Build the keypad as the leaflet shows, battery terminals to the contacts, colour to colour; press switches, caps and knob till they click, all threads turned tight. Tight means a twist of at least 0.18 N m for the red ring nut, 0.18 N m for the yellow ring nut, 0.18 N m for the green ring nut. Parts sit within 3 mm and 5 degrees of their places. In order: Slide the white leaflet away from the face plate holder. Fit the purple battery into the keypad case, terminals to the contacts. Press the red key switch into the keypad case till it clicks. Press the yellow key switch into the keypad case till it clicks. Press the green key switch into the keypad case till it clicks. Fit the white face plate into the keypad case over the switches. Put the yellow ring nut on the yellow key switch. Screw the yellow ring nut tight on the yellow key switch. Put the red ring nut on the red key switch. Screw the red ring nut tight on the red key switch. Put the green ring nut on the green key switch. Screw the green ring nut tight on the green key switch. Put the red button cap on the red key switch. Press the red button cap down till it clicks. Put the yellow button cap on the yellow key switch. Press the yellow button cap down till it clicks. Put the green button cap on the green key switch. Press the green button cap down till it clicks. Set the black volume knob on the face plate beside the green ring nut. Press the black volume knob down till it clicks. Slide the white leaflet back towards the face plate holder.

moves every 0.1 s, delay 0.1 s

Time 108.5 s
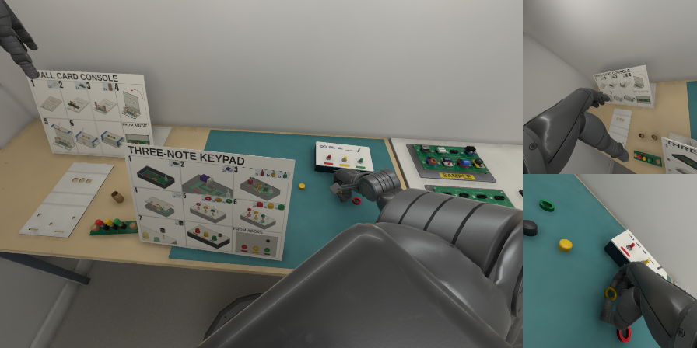C552 R570659358500600501488499599011t517528606i518564607m506544571r491540563l479539557e598608259 L402541351500600500558500418096t515512623i521394624m504394625r487393622l472396602e407546274 E465552

Rm500500497r500500497l500500498
hold
R500496499m500500497r499501498l500501498
R499492499
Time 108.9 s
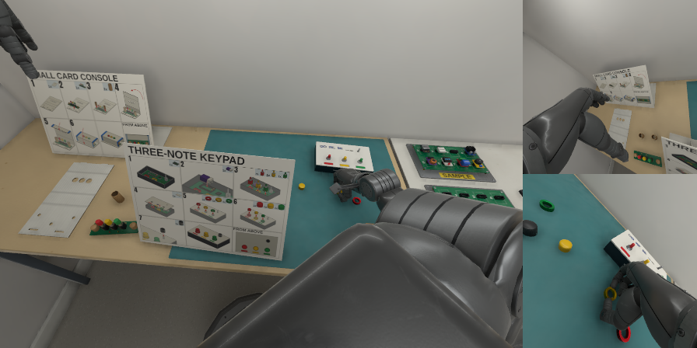C552 R570659358500600501488499599011t517528606i518565607m507544567r491540560l479539554e598608259 L402541351500600500558500418096t515512623i521394624m504394625r487393622l472396602e407546274 E465552

R499489500500500500500
R500488501i501495498m500500499r500501499l500501499
R501485504500498500500
R502481511500496500500
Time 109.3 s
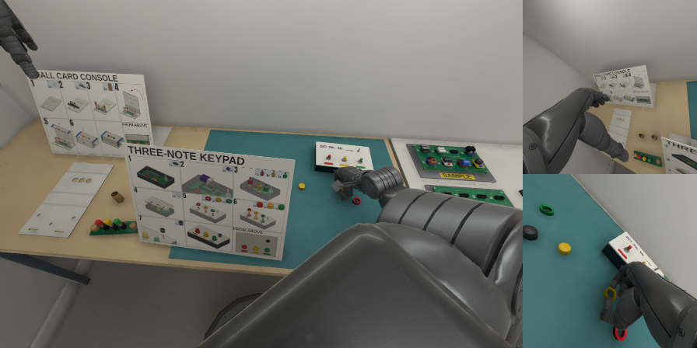C552 R570655358500600500488500599011t517528607i518564608m507544565r490541558l478541553e599608259 L402541351500600500558500418096t515512623i521394624m504394625r487393622l472396602e407546274 E465552

R506479524500493500500r500501499
R511479536500490500500
R513479543500489500500
R512482542500490500500
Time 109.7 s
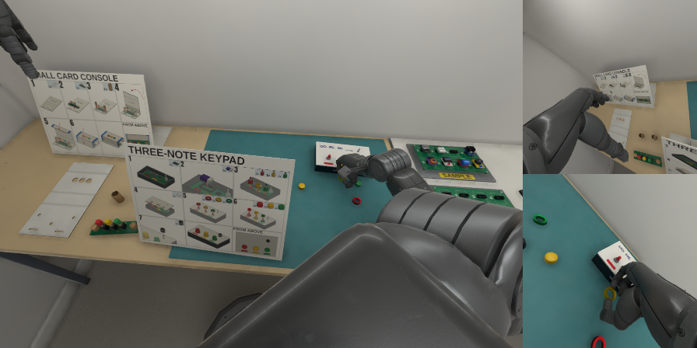C552 R573648367500600500478500598011t517528607i518564608m507544565r490542557l478541552e606602270 L402541351500600500558500418096t515512623i521394624m504394625r487393622l472396602e407546275 E465552

R510486536500491500500
R507492527500493500500
R505498518501495500500
R503502510501497500500
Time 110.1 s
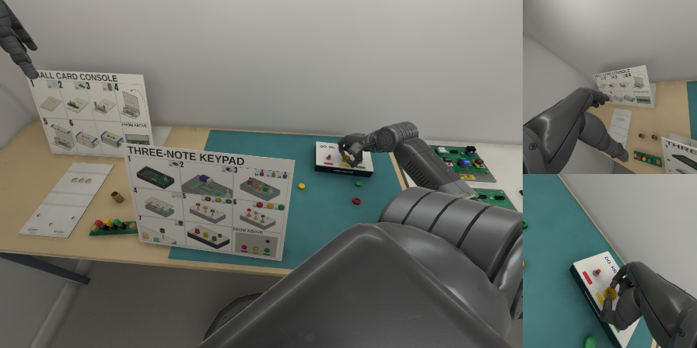C552 R577642382500600500466500594011t517528607i518564608m507544565r490542557l478541552e609595286 L402541350500600500558500418096t515512623i521394624m504394625r487393622l472396602e407546274 E465552

R502502503
hold
hold
hold
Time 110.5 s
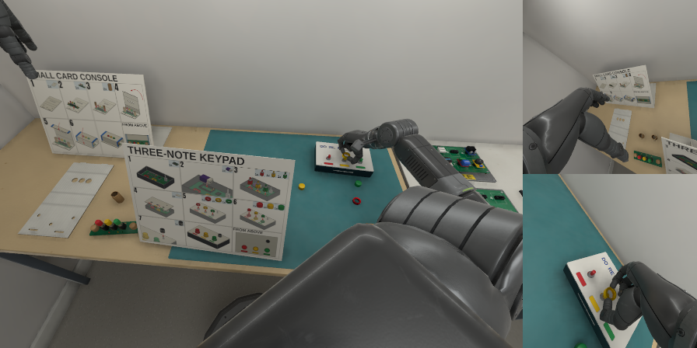C552 R578643385500600500463500593011t517528607i518564608m507544565r490542557l478541552e609595288 L402541350500600500558500418096t515512623i521394624m504394625r487393622l472396602e407546274 E465552

hold
hold
R499499499
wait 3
R500500499
R500503498
R499504498
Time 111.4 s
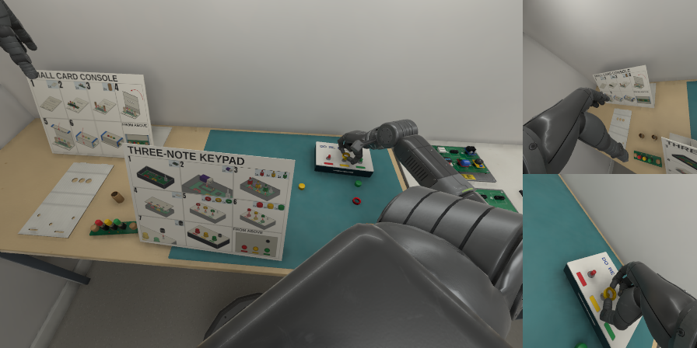C552 R578643385500600500463500593011t517528607i518564608m507544565r490542557l478541552e609595288 L402541350500600500558500418096t515512623i521394624m504394625r487393622l472396602e407546274 E465552

R499504499
R499503500
R500503499
R500503499
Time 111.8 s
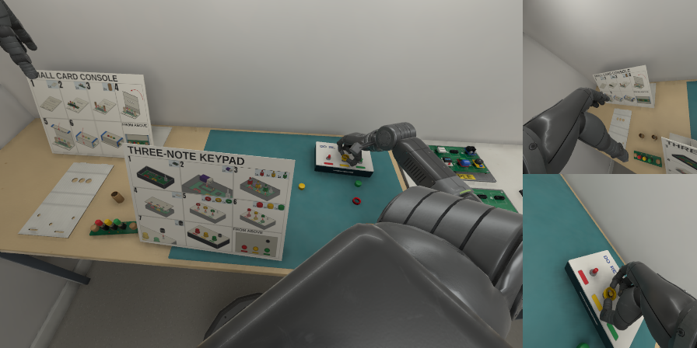C552 R578646385500600500463500593011t517528607i518564608m507544565r490542557l478541552e609595288 L402541350500600500558500418096t515512623i521394624m504394625r487393622l472396602e407546274 E465552

R500504499
R499504499
R499504499
R499502499
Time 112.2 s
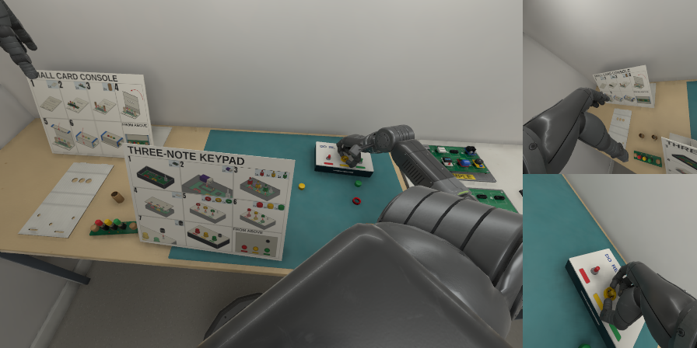C552 R578648385500600500463500593011t517528607i518564608m507544565r490542557l478541552e608596288 L402541350500600500558500418096t515512623i521394624m504394625r487393622l472396602e407546274 E465552

R500498499
hold
hold
hold
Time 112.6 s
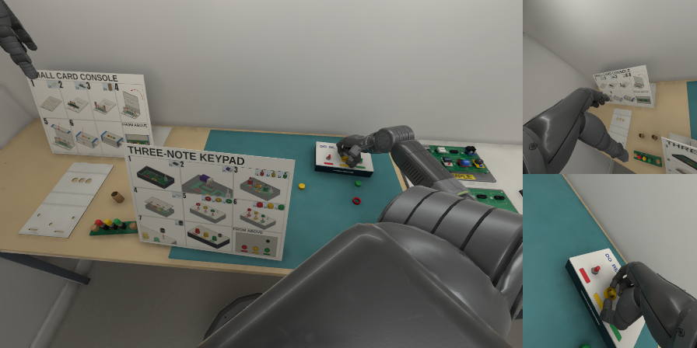C552 R578648385500600500463499593011t517528607i518564608m507544565r490542557l478541552e608596288 L402541350500600500558500418096t515512623i521394624m504394625r487393622l472396602e407546274 E465552

hold
hold
R499499499500507499500t500505498i501494498
R499499499500517499500t500506497i501492497m500501499r500501499
R500499498500530500500l500501499
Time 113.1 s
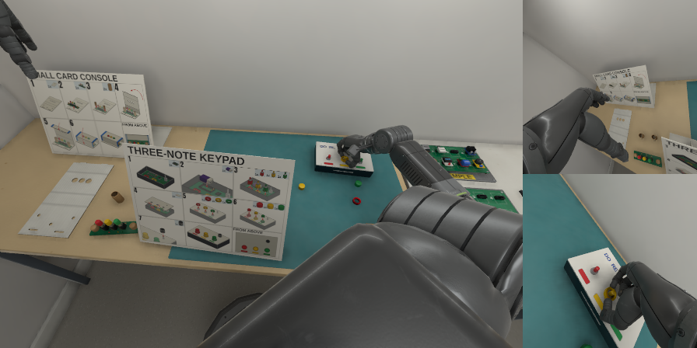C552 R578648385500600500470500595011t517528607i518564608m507544565r490542557l478541552e608597287 L402541350500600500558500418096t515512623i521394624m504394625r487393622l472396602e407546274 E465552

R500499498500541500500t500508497i501491497m500501498
R500499498500547500500
R500499498500549500500
R499499498500548500500
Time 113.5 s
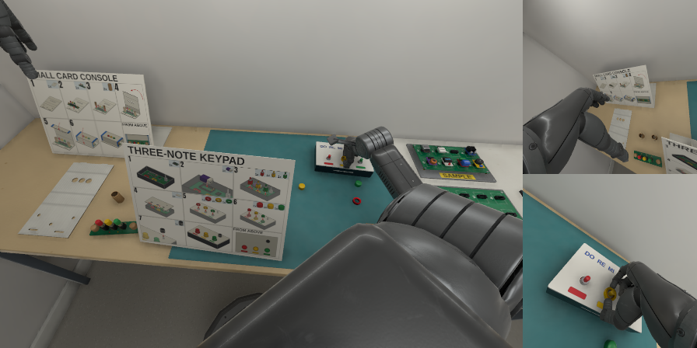C552 R579648385500600500528500596011t517528607i518564608m507545563r490543556l478542551e598608286 L402541350500600500558500418096t515512623i521394624m504394625r487393622l472396602e407546274 E465552

R499499498500548500500
R499499498500549500500
R499499498499548500500
R499499498499540500500
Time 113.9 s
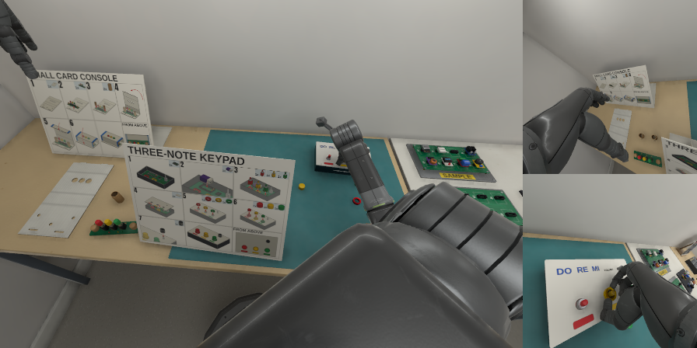C552 R578648384500600501584499555011t517528607i518564608m507545563r490543556l478542551e579618294 L402541350500600500558500418096t515512623i521394624m504394625r487393622l472396602e407546274 E465552

R499499498500531500500e476500523
R499498498500518500500
hold
hold
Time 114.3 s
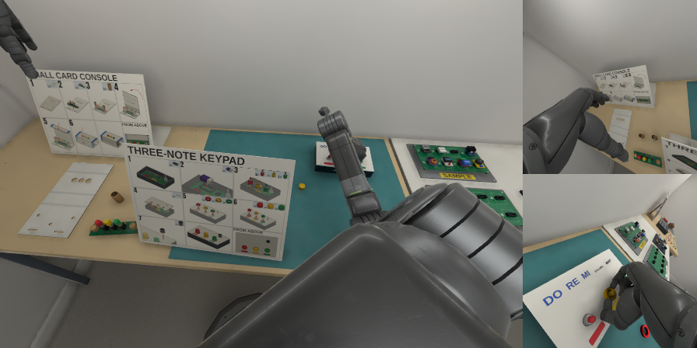C552 R578648384501600501598499520011t517528607i518564608m507545563r490543556l478542551e568619302 L402541350500600500558500418096t515512623i521394624m504394625r487393622l472396602e407546274 E465552

hold
R499499498500496501500t501506497i501493497
R499499498500489501500t500502499i500498499
R500499499499474500500t500499500i500501500
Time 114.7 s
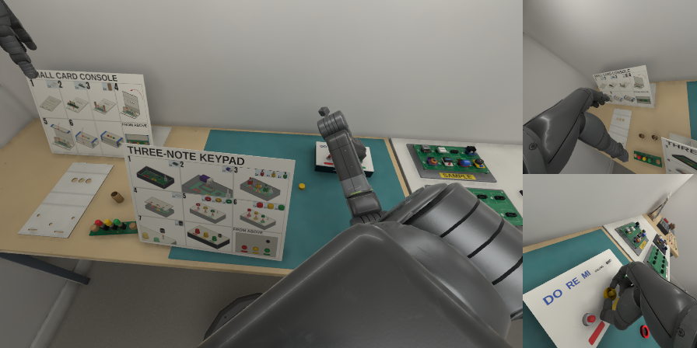C552 R578648384500600501597500523011t517529607i518564608m507545563r490543556l478542551e568619302 L402541350500600500558500418096t515512623i521394624m504394625r487393622l472396602e407546274 E465552

R500499500499460500500t499498500i500501500
R501499499500453500500t499497500i500501500
R501499499501452500500t499497500i500502500e545485472
R500498500500451500500i500502500
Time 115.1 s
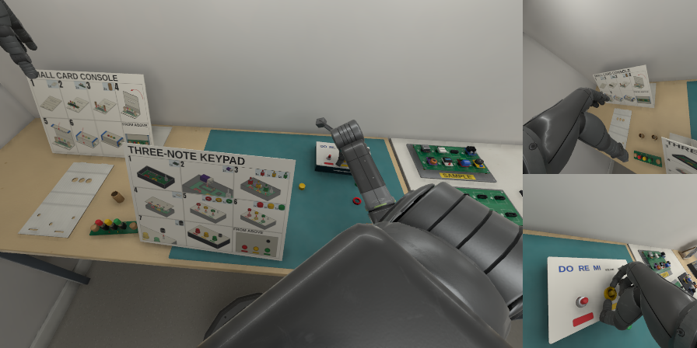C552 R579648384500600500570500571015t517526607i517566608m507545563r490543556l478542551e580618294 L402541350500600500558500418096t515512623i521394624m504394625r487393622l472396602e408546274 E465552

R500498500500451500500i500502500m500500501
R499498500500451501500m500499505r500498504l500500503
R499498500501451501500t501501499i500501499m500499506r500499504l501498505
R500498501501453501500i500500499m500500506r500499503l500499503
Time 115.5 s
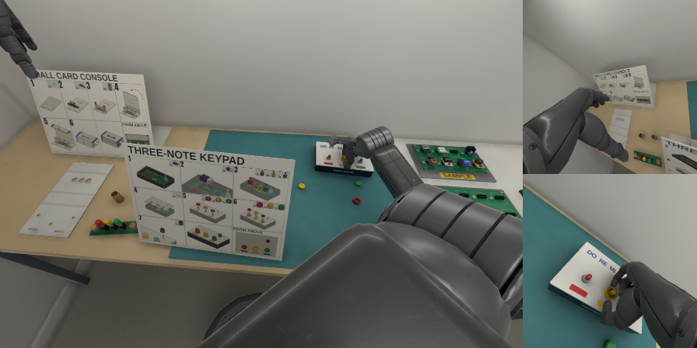C552 R578648385501600499507501600017t516524607i517568608m507545566r490542558l478542553e598607286 L402541351500600500558500418096t515512623i521394624m504394625r487393622l472396602e407546274 E465552

R500498501500456501500m500500506r500498504l501498504
R500498501500459501500m500499505r500498504
R499498500501462500500l501499503
R499497500501468500500r500500502l500500502
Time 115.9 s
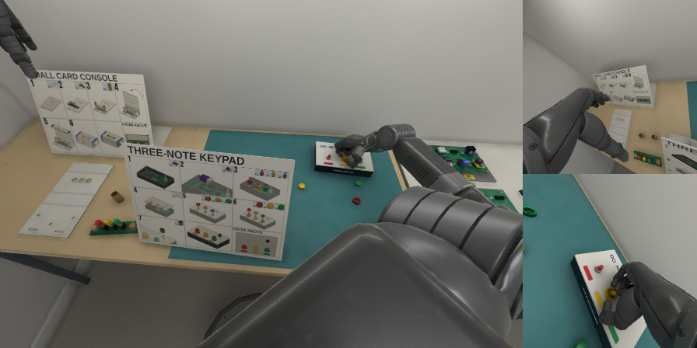C552 R578648385500600500447501585016t517525606i517568608m507544573r490540564l479539558e610593290 L402541350500600500558500418096t515512623i521394624m504394625r487393622l472396602e407546274 E465552

R499497500501474501500m500500501r500500502
R500498500500485501500l500500501
Rr500501501
R500498499
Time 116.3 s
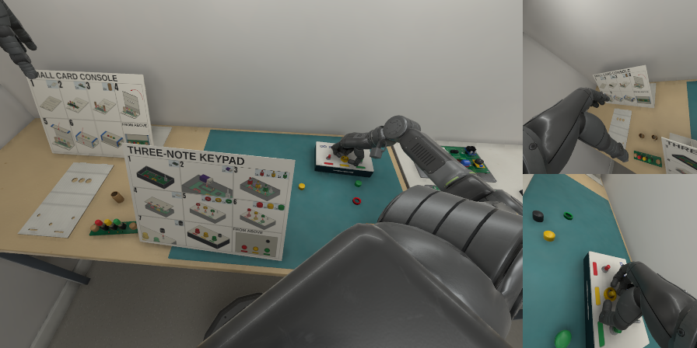C552 R578648385500600500424500565016t517525606i517568608m507544574r490539566l479539559e610589296 L402541350500600500558500418096t515512623i521394624m504394625r487393622l472396602e407546274 E465552

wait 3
Rt500505500i500495500
R500499500500502500500
R500499500500506500500t500503500i501495500
R499499499501510500500t500499500i500499500
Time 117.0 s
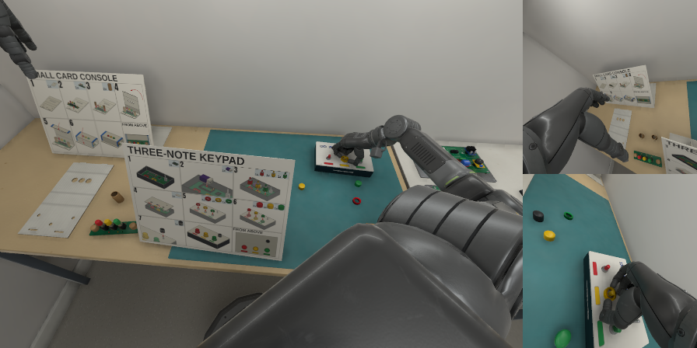C552 R578648385500600500425500566012t517528606i517565608m507544574r490540566l479539559e610589296 L402541350500600500558500418096t515512623i521394624m504394625r487393622l472396602e407546274 E465552

R499499499500521499500t500502499i500497499m500500499r500500499l500500499
R500499499500532499500t501506498i501495498m500500497r500500497l500500497
R500499499500538500500t501508497i501493497l501500497e496514482
R499499499501539501500m500500497r500500497
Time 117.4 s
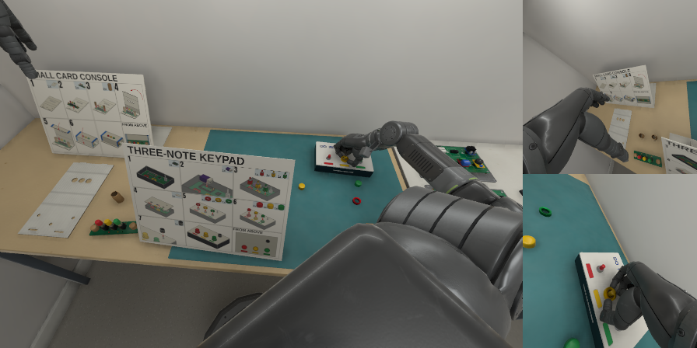C552 R578648385501600500447501585011t517528606i518564608m507544573r490540565l479539558e611590291 L402541350500600500558500418096t515512623i521394624m504394625r487393622l472396602e407546274 E465552

R499499499501543500500t501508497i501492496m500500497r500500497l501501498
R499498499500546500500i501492497m500500497l500500498
R499498499500550500500m500500497r500500497l500500498
R499498499500551500500m500500497r500500497l500500498
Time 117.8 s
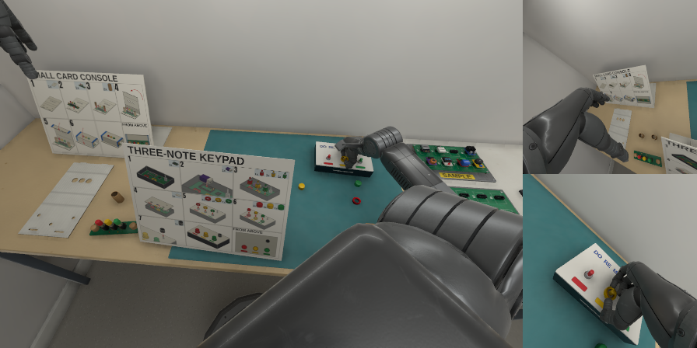C552 R578648385500600500505500600010t517529606i518564608m507544569r491540561l479540555e604602286 L402541350500600500558500418096t515512623i521394624m504394625r487393622l472396602e407546274 E465552

R499499499500551500500
R499499499500551500500m500500497r499501498l500501498
R499499499500550499500
R499499499499549499500
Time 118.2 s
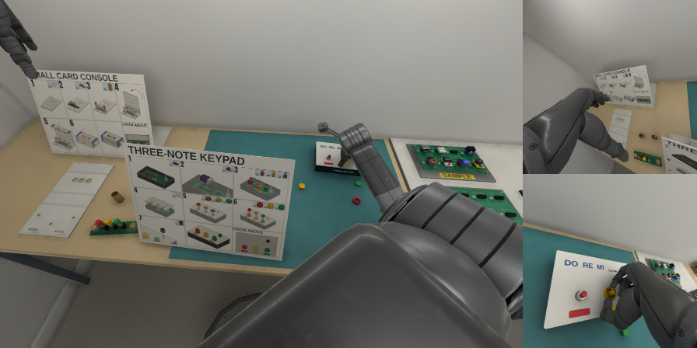C552 R579648384499600501571500571010t517529606i518564608m507544566r490540558l479540553e586615292 L402541351500600500558500418096t515512623i521394624m504394625r487393622l472396602e407546274 E465552

R499499499499542500500m500501498r500501498l500501499
R499498499499533500500
R499498499499519500500
Rr500502499
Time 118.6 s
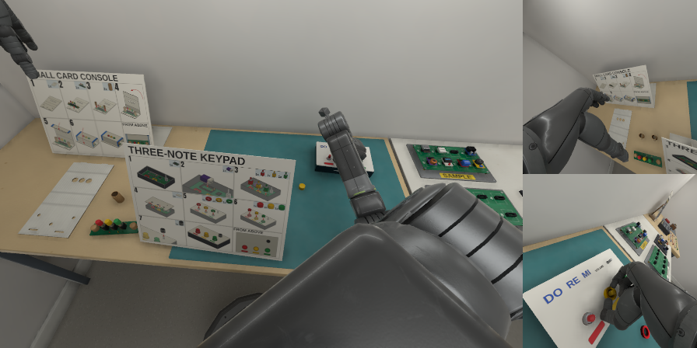C552 R579648384500600501598500518011t517529606i518564608m507545563r490542556l478542551e570618303 L402541351500600500558500418096t515512623i521394624m504394625r487393622l472396602e408546274 E465552

hold
hold
hold
hold
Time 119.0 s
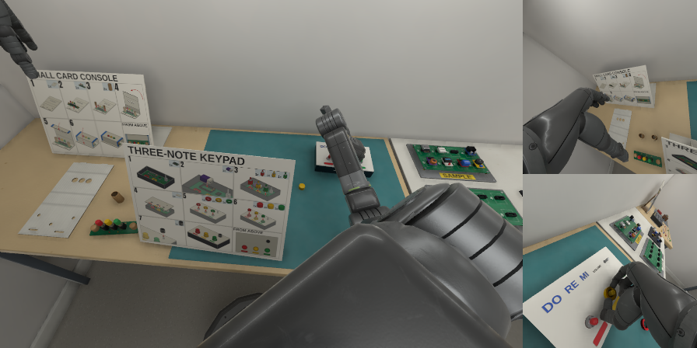C552 R578648384500600500599500511011t517529606i518564608m507545563r490543556l478542551e568618305 L402541350500600500558500418096t515512623i521394624m504394625r487393622l472396602e408546274 E465552

hold
R500498499
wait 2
R500498499500496500500t501504499i501495498
R500498499500490500500t500500499i500499500
R501498500500475500500t500499500i500501500e525498483
R501499500500461500500t500498500i500502500
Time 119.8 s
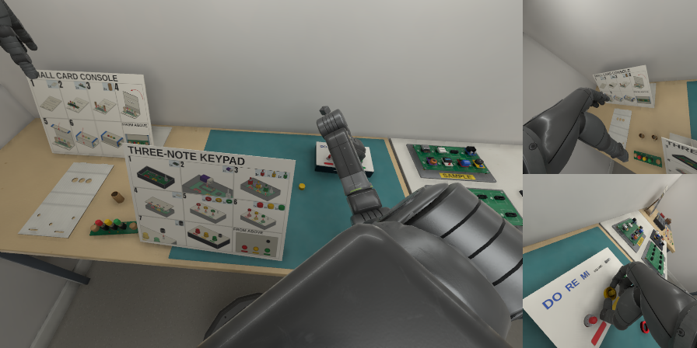C552 R578648384500600500598500518011t517529607i517565609m507545563r490543556l478542551e570618304 L402541350500600500558500418096t515512623i521394624m504394625r487393622l472396602e408546274 E465552

R501499499500454500500t499498500
R501498499500452500500t499497500i500503500
R501498499500451500500e545480474
R500499499500451500500
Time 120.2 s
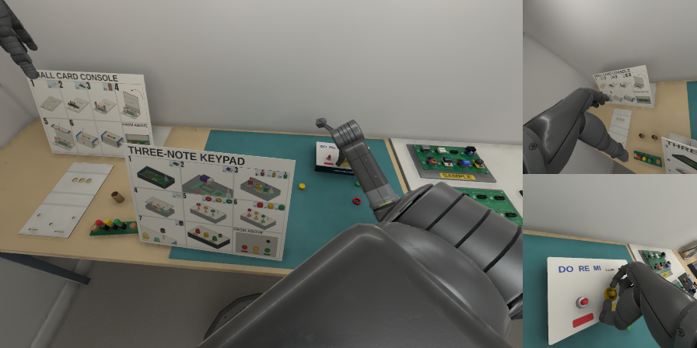C552 R579648385500600500570500571015t517526607i517567609m507545563r490543556l478542551e586615293 L402541350500600500558500418096t515512623i521394624m504394625r487393622l472396602e407546274 E465552

R499499500500452501500m500500501
R499499500501452501500t500501499i500500499m500499505r500499502l500499503
R500498500501453501500m500499506r500498506
R500499499500454501500t500501500m500500506r500498504l501497504
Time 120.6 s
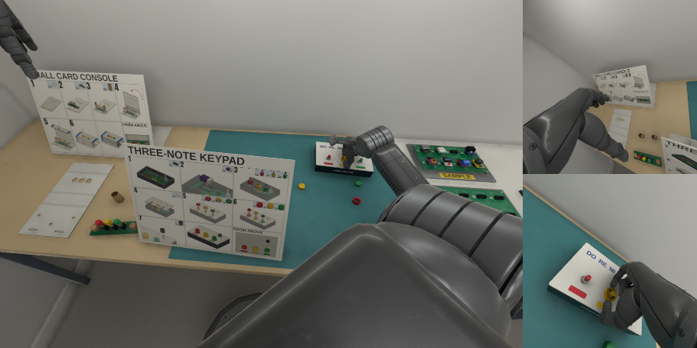C552 R578648385501600499516501599017t517524607i517569609m507545563r490543556l478542551e603603287 L402541351500600500558500418096t515512623i521394624m504394625r487393622l472396602e407546274 E465552

R500498500500458500500m500500506r500497504l501499504
R500498500500462500500m500500505r500498504l501499504
R499498500500469501500l500500503
R499498500501476501500
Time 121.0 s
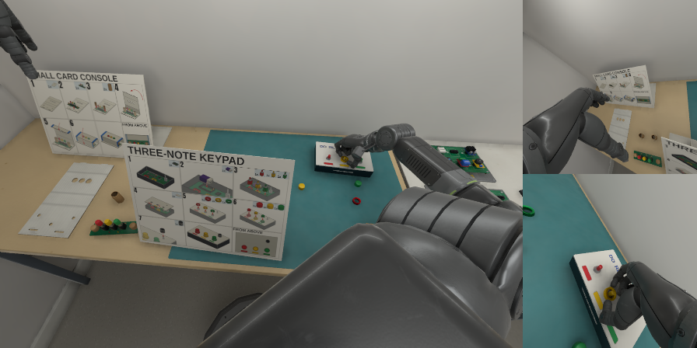C552 R578648385501600500448501586016t517525607i517568608m507544572r490539562l479539557e612589292 L402541350500600500558500418096t515512623i521394624m504394625r487393622l472396602e407546274 E465552

R499498500501486501500r500500502l500500501
hold
Rr500501501
Rr500501501
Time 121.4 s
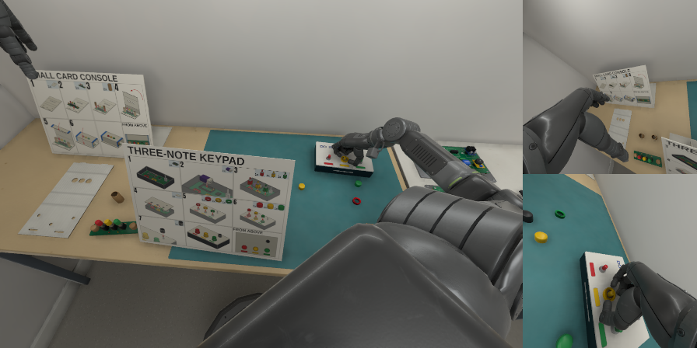C552 R578648385500600501430499571016t517525607i517568608m507544574r490539565l479539559e612587295 L402541350500600500558500418096t515512623i521394624m504394625r487393622l472396602e407546274 E465552

hold
hold
hold
R500500498
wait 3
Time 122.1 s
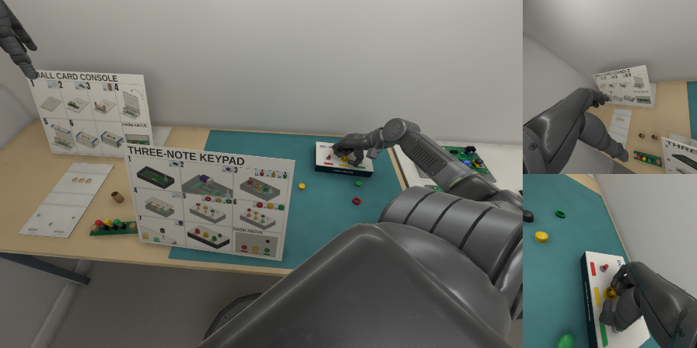C552 R578648385500600501430499572016t517525607i517568608m507544574r490540566l479539559e612587295 L402541350500600500558500418096t515512623i521394624m504394625r487393622l472396602e407546274 E465552

R499498500500501499500t500505500i500495500m500500501
R499498500500503499500
R499499500500505500500t500502500i500495500
R499499499500509500500t500499499i500495500
R499499499500519500500t500502498i500498499m500500499
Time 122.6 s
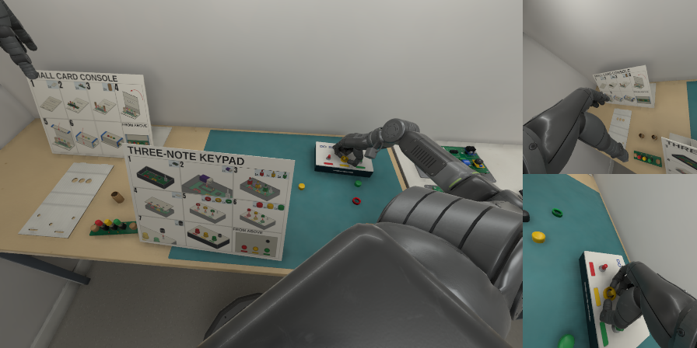C552 R578648386500600500433500574012t517527607i518564608m507544574r490540566l479539559e612587295 L402541350500600500558500418096t515512623i521394624m504394625r487393622l472396602e407546274 E465552

R499499499500529500500t501506497i501496497m500500497r500500497l500500498
R500499498500535500500t501509497i501494496l501500497
R499498499501538500500m500500497r500500497e488525486
R499498499501543500500i501492497m500500497r500500497l501501497
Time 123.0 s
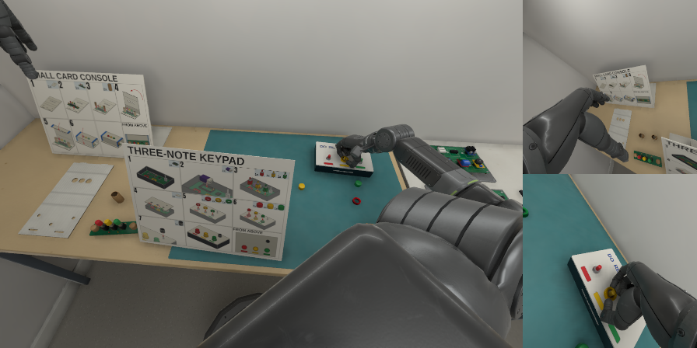C552 R578649385500600500464500593011t516528606i518563607m507544572r490540564l479539557e612589290 L402541350500600500558500418096t515512623i521394624m504394625r487393622l472396602e407546274 E465552

R499498499500547500500t502507497m500500497r500500497
R499498499500549500500m500500497r500500497l500500498
R499498499500549499500m500500497r500500497l500500498
R499498499500550499500
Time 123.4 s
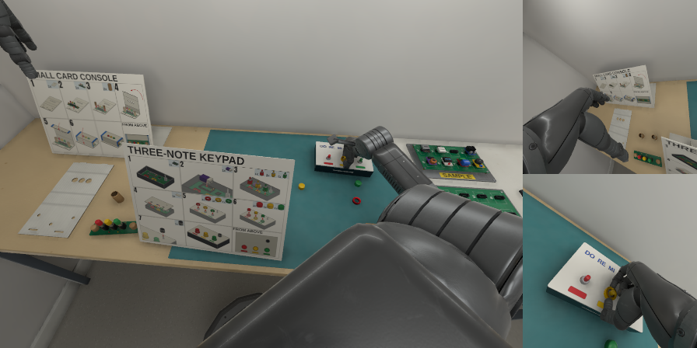C552 R578648385499600500528500596010t517529606i518564607m507544568r491540560l479540554e601604288 L402541350500600500558500418096t515512623i521394624m504394625r487393622l472396602e407546274 E465552

R498498499500550500500m500500497r500501498l500501498
R498498499500550500500
R499497499499548500500
R498497499499541499500t501506497m500501498r499501499l500501499e465504531
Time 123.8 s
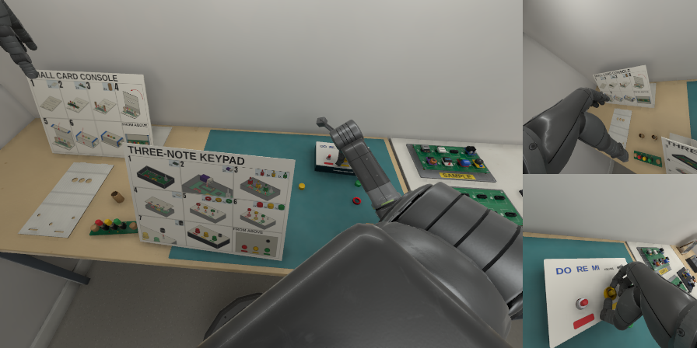C552 R578649384499600501584500554010t517529606i518564608m507544565r491541558l479541552e583615296 L402541351500600500558500418096t515512623i521394624m504394625r487393622l472396602e407546274 E465552

R498497500499532499500
R499497500500518500500
R499498499500507500500r500501499
hold
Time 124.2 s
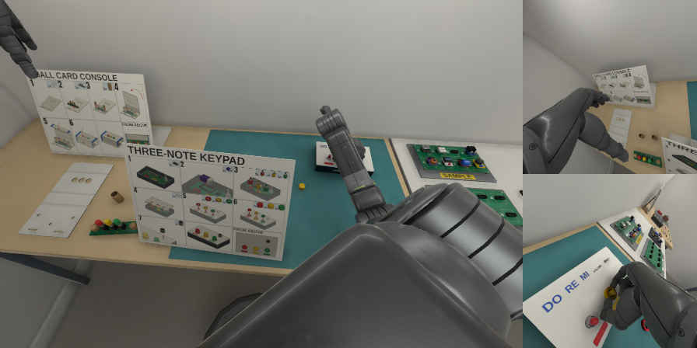C552 R578648384500600501599500510010t517529606i518564608m507545563r490541557l478542551e572616305 L402541350500600500558500418096t515512623i521394624m504394625r487393622l472396602e408546274 E465552

hold
R500497499499496500500t501505498i501493497
R500497500499490500500t500502499i500498499
R500498500500475500500t500499500i500501500
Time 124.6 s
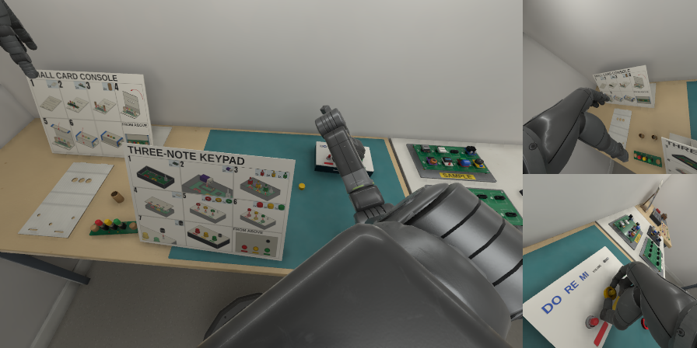C552 R578648384500600500599500511010t517529606i518564608m507545563r490542556l478542551e572616306 L402541350500600500558500418096t515512623i521394624m504394625r487393622l472396602e407546274 E465552

R501498500500459500500i500501500
R501498499500452500500t500498500i500501500e545489469
R501499499500451500500t499497500i500502500
R501499500500451500500
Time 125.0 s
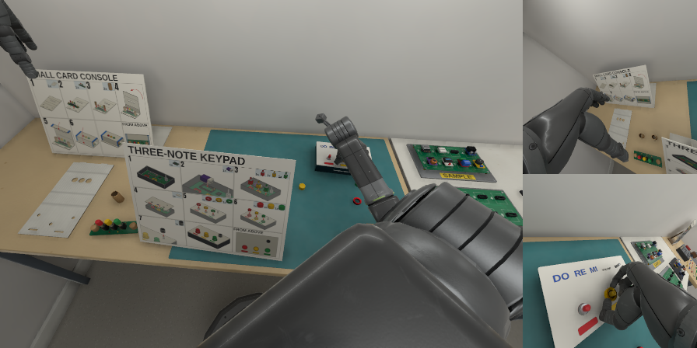C552 R579648384501600500586500551013t518528607i517566608m507545563r490542556l478542551e585614296 L402541350500600500558500418096t515512623i521394624m504394625r487393622l472396602e408546274 E465552

R500499500500450501500t499498499
R499498500500451501500
R499498500500451500500i500501500m500500501r500500501e539460494
R500499500500452500500t500501500m500499505r500498503l501498502
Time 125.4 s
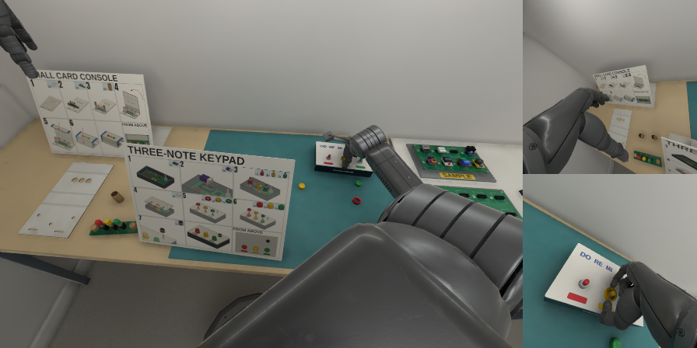C552 R578648385500600500524500597017t517525606i517568608m507545563r490542556l478542551e601604288 L402541351500600500558500418096t515512623i521394624m504394625r487393622l472396602e407546274 E465552

R500499500500455501500m500500506r500498506l500498506
R500499500500459501500i500500499m500500506r500500504
R500498500500464501500m500499505r500499503e508479515
R500498500501470501500r500500502l501500502
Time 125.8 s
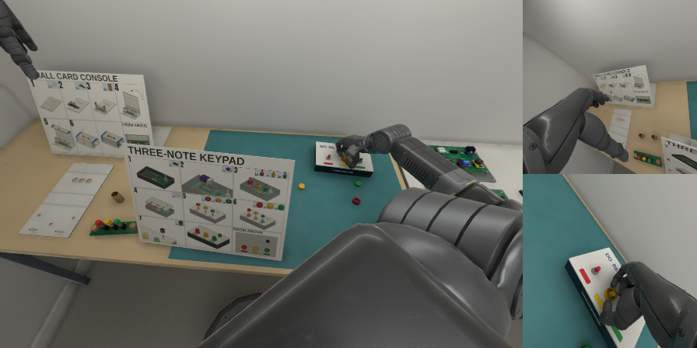C552 R578649385501600500465501594016t517525606i517568608m507544568r490540561l478539555e613587291 L402541351500600500558500418096t515512623i521394624m504394625r487393622l472396602e407546274 E465552

R499498500501477501500r500500502
R499498500500487500500
R500498499500495500500r500500501
R500499499
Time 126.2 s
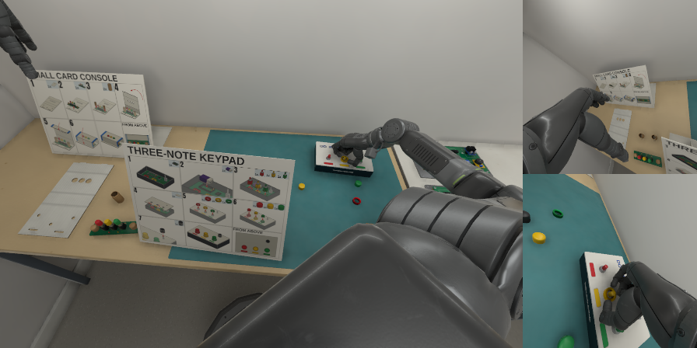C552 R578648386500600500431500572015t517525606i517568607m507543572r490540564l479539558e613584296 L402541350500600500558500418096t515512623i521394624m504394625r487393622l472396602e407546274 E465552

hold
Ri500498500m499501502r500500502l500500502
R500499499500501500500i500495500
R500499499500503500500
